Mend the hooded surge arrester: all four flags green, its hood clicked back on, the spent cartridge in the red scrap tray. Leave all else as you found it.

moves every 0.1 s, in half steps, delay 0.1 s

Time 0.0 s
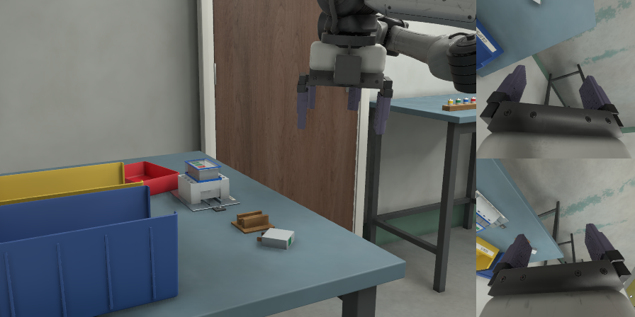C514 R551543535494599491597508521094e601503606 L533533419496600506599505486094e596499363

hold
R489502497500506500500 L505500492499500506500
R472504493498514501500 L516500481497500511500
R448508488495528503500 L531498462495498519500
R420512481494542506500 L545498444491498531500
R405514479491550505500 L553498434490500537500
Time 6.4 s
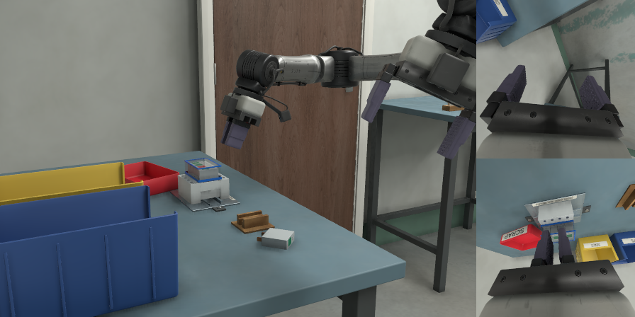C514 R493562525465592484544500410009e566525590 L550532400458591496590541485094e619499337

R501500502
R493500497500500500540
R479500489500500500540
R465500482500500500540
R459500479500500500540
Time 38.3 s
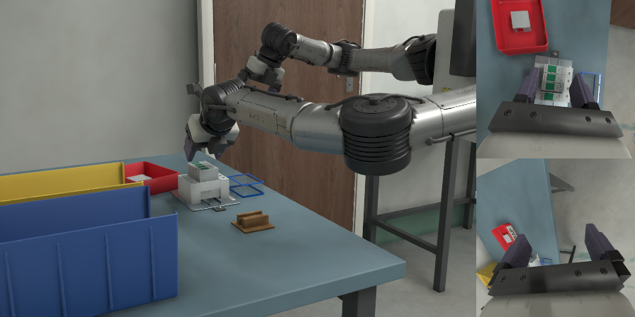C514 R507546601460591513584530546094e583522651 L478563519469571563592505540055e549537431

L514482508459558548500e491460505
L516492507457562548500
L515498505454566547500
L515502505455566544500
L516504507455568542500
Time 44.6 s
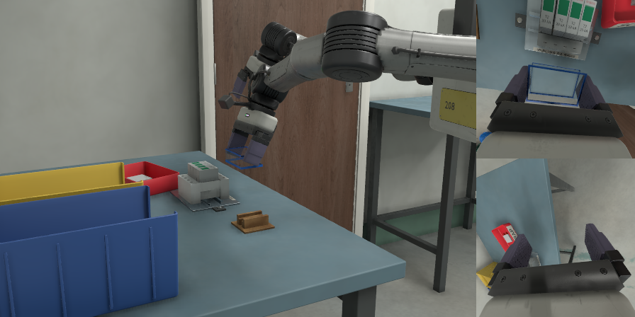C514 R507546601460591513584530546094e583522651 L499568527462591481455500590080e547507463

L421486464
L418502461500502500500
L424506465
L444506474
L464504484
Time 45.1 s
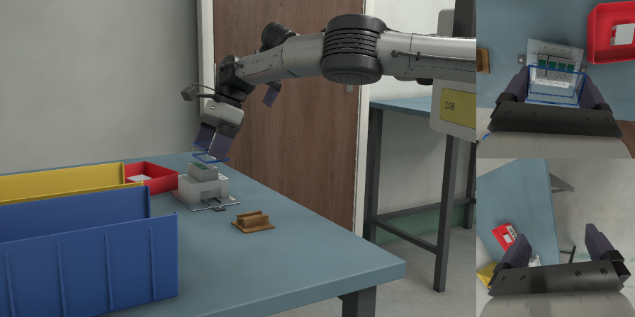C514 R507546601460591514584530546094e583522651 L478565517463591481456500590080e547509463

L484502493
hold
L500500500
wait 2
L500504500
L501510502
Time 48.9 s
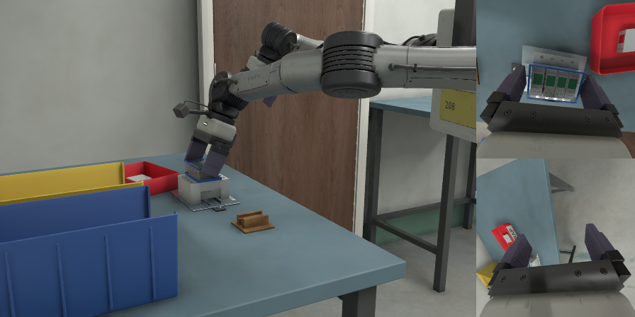C514 R507546601460591513584530546094e583522651 L477571517462591482456500590094e547513465

L521430492
L543428483e502434447
L570446473e505430431
L587462465
L593470464
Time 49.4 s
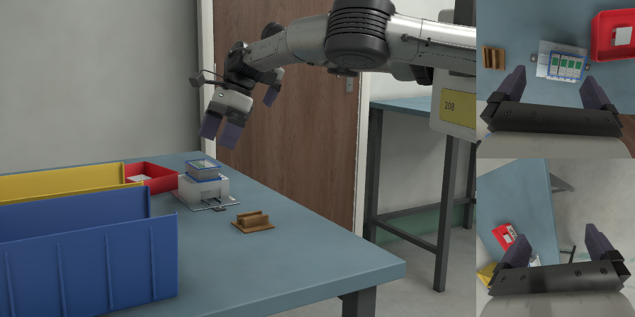C514 R507546601460591513584530546094e583522651 L490555511461590482456500590094e547497450

L591474465
L587476465
L572478472
L550486481
L529494489
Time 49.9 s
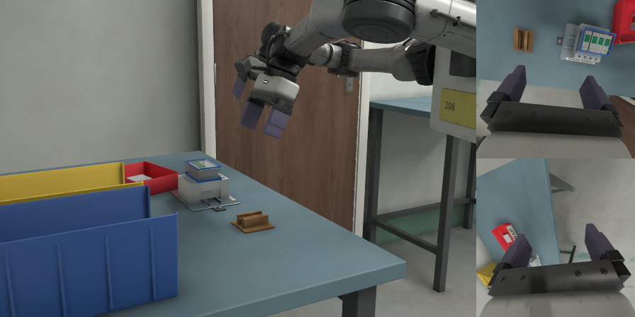C514 R507546601460591513584530546094e583522651 L510549504461590482456500590094e550490437

L511498495
hold
hold
hold
hold
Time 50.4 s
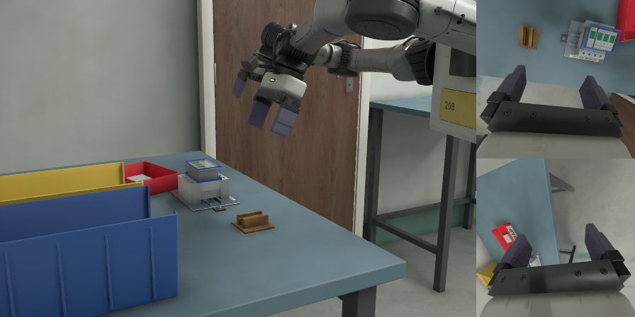C514 R507546601460591513584530546094e583522651 L512549503462591482456500590094e551488435

hold
hold
hold
hold
hold
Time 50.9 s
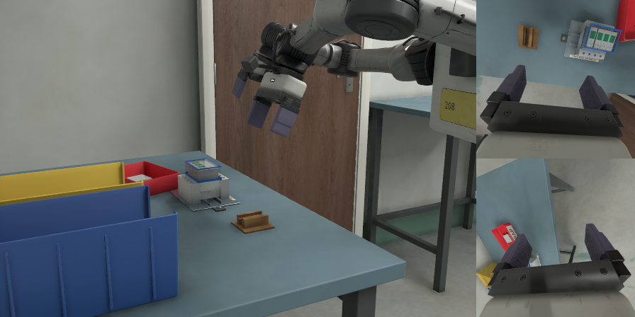C514 R507546601460591513584530546094e583522651 L512549503462591482456500590094e551488435

done
